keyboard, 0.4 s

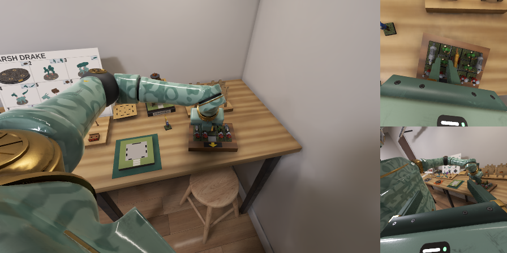R 291 186 47, -86 7 51, 51 12 85, 110. L 58 477 485, 1 93 36, 100 0 -2, 16. Base. Head 41 44. Camera 1383, 0 69 72, 100 0 0

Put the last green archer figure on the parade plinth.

L> f3 s2 i3 x5
